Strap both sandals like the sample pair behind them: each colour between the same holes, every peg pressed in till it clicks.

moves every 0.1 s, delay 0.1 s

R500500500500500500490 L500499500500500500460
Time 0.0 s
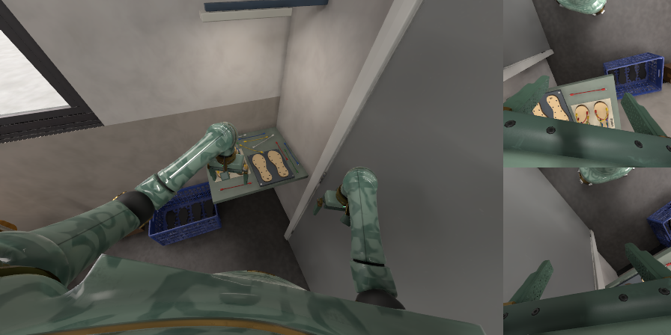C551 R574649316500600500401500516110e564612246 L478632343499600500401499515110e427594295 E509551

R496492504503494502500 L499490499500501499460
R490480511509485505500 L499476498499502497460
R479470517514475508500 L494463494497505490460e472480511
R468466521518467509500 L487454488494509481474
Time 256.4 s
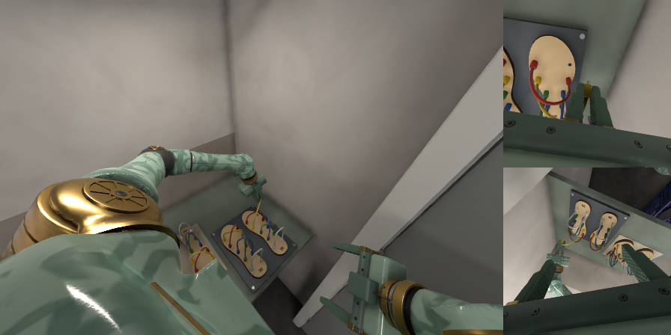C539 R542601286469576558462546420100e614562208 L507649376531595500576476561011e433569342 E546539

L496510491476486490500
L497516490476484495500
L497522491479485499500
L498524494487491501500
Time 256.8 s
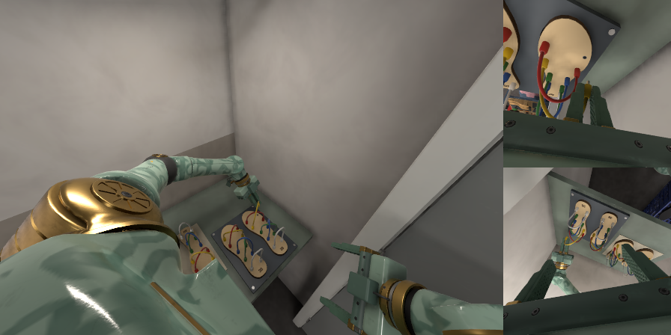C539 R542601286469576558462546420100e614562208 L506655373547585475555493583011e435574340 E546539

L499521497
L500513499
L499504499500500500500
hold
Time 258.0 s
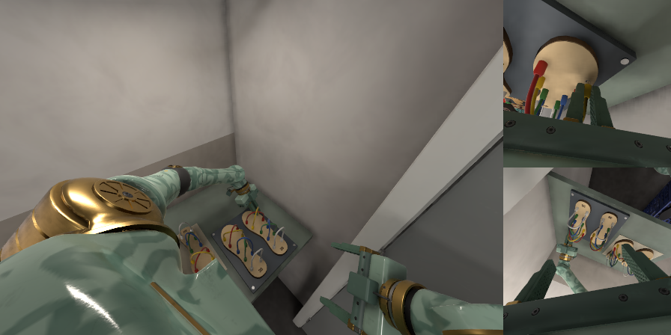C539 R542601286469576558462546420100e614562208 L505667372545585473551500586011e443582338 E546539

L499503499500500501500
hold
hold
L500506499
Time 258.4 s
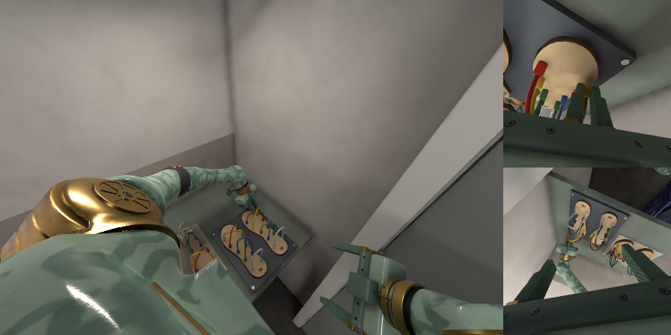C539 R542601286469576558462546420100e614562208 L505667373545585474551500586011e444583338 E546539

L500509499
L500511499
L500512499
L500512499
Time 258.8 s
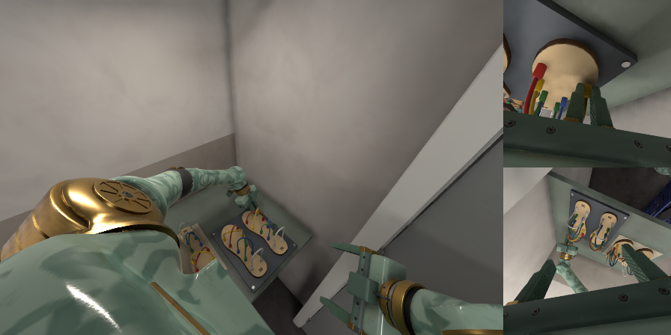C539 R542601287469576558462546420100e614562209 L505669373546585473551500586011e445584338 E546539

hold
hold
hold
L500504499
L500500499501500501510
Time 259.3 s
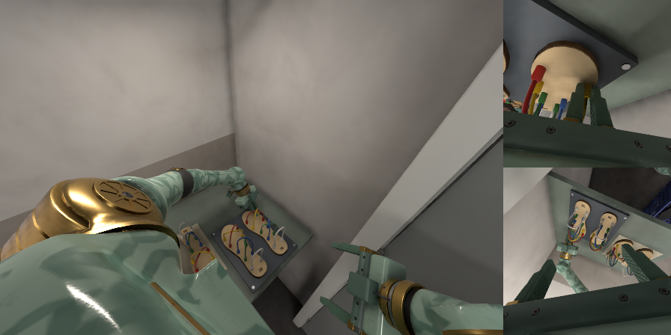C539 R542601287469576558462546420100e614562209 L505669373546585473551500586011e446584338 E546539

L500500499501500501508
hold
hold
L500497500
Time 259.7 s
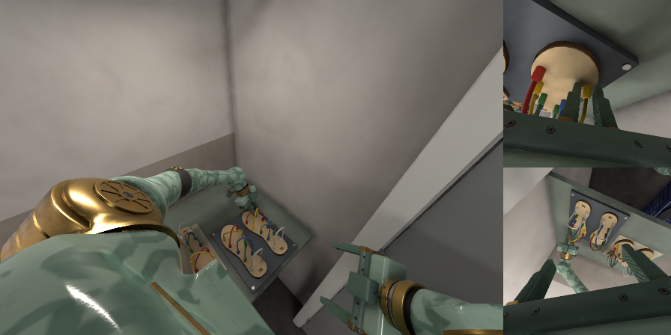C539 R542601286469576558462546420100e614562208 L505669372545585474551499586019e444584337 E546539

L495489503
L490480506e486485506
L486473508
L483469509500500500540
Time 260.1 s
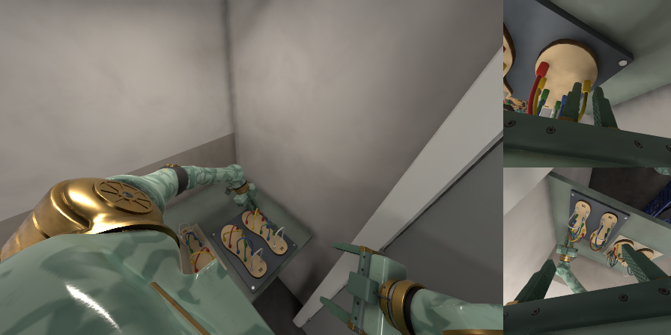C539 R542601286469576558462546420100e614562208 L503665373545585474551499586019e441581338 E546539

L479464512499501501540
L475460516498501503540
L470461518497502506516
L465464518497503507500
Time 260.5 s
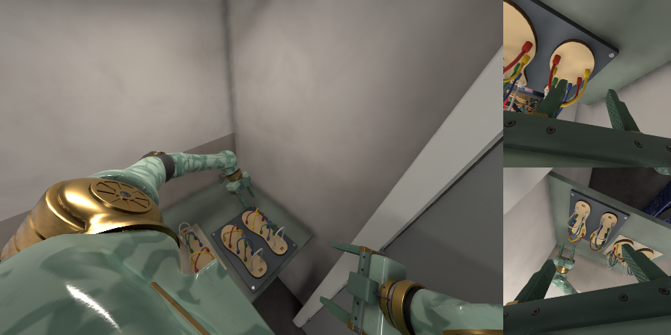C539 R542601286469576558462546420100e614562208 L494650379543586473551501586064e433571341 E546539

L464463513495502506500
L468463507494501502500
L483476497494499495500
L497493489494498489500
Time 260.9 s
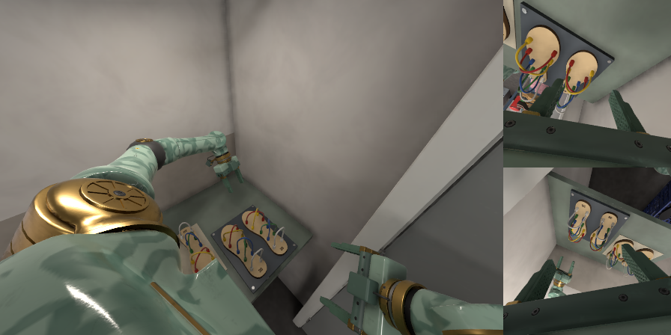C539 R542601286469576558462546420100e614562208 L481636384536588468553510584070e428563342 E546539

L503509490496498490500
L502517495
L501513498
hold
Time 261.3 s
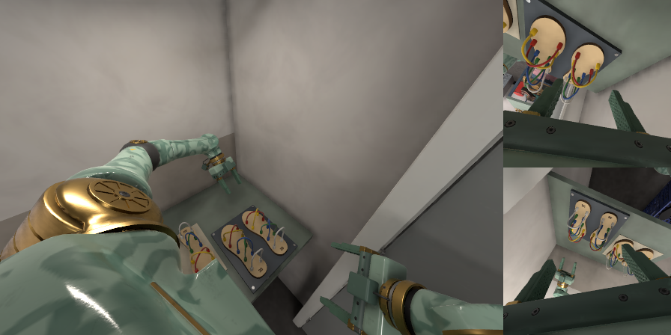C539 R542601286469576558462546420100e614562208 L480635381547580463552509585070e426564341 E546539

hold
hold
hold
hold
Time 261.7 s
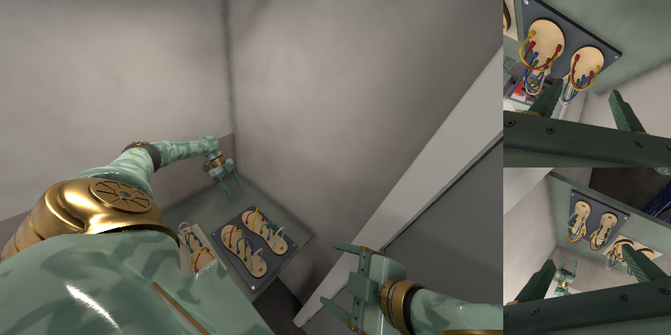C539 R542601286469576558462546420100e614562208 L480637381547580463552509585070e426565341 E546539

hold
hold
hold
L500500500
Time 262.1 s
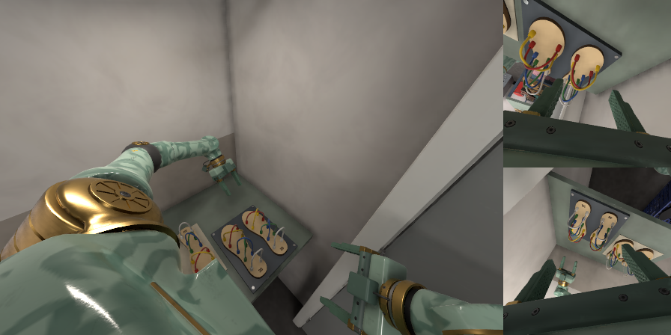C539 R542601286469576558462546420100e614562208 L480637381547580463552509585070e426565341 E546539

hold
hold
hold
hold
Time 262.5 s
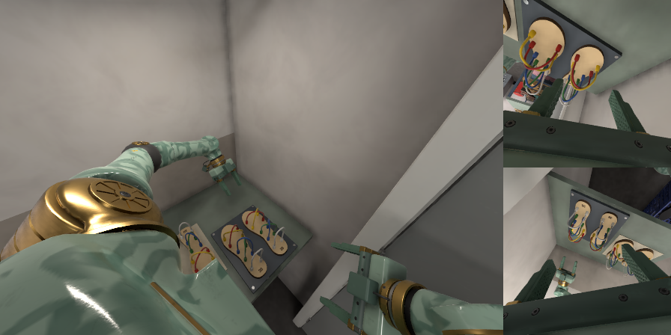C539 R542601286469576558462546420100e614562208 L480637381547580463552509585070e426565341 E546539

done
